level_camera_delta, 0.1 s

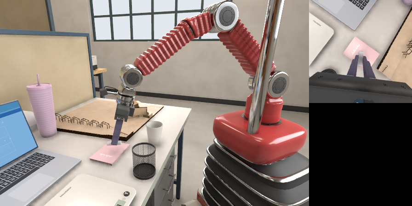R -164 385 672, -28 96 -2, -12 -1 99, 19. Camera 1207, 0 32 95, 100 1 0

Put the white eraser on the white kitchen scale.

R498484468499484500482
